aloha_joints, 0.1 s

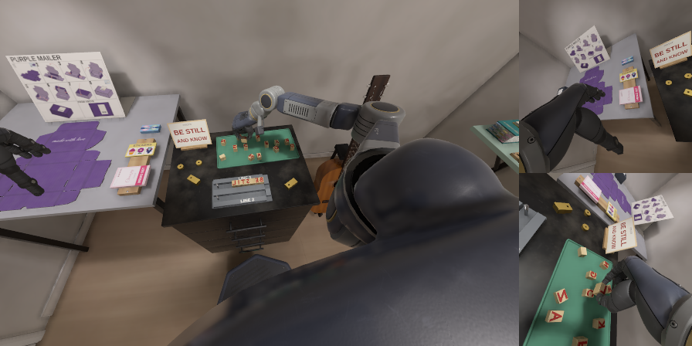R joints 54 76 -95 76 91 -46 -37, 587 -250 903, 12 -11 -99, 63 77 -1, 10, tips 15 30 124, 16 64 126, 6 44 67, -10 41 60, -21 40 54. L joints 55 84 -55 102 65 -97 35, 510 263 1142, 0 0 -100, -100 0 0, 96, tips 15 12 123, 21 -106 124, 4 -106 125, -13 -107 122, -28 -104 102. Torso joints 599. Base. Head -31 57. Camera 94 -36 1447, 47 -28 -84, -51 -86 0
[0.968, 1.459, -0.954, 1.777, 1.143, -1.690, 0.610, 1.00, 0.015, 0.012, 0.123, 0.021, -0.106, 0.124, 0.004, -0.106, 0.125, -0.013, -0.107, 0.122, -0.028, -0.104, 0.102, 0.951, 1.330, -1.656, 1.327, 1.584, -0.811, -0.644, 0.10, 0.015, 0.030, 0.124, 0.016, 0.064, 0.126, 0.006, 0.044, 0.067, -0.010, 0.041, 0.060, -0.021, 0.040, 0.054, 0.599, 0.000, 0.000, 0.000, -0.534, 0.996]

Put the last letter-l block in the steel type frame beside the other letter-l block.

[0.968, 1.459, -0.955, 1.777, 1.142, -1.690, 0.610, 1.00, 0.015, 0.012, 0.123, 0.021, -0.106, 0.124, 0.004, -0.106, 0.125, -0.013, -0.107, 0.122, -0.028, -0.104, 0.102, 0.976, 1.364, -1.748, 1.530, 1.273, -0.736, -0.092, 0.00, 0.016, 0.036, 0.123, 0.016, 0.059, 0.124, 0.006, 0.044, 0.067, -0.010, 0.041, 0.060, -0.021, 0.040, 0.053, 0.599, 0.000, 0.000, 0.000, -0.533, 0.996]
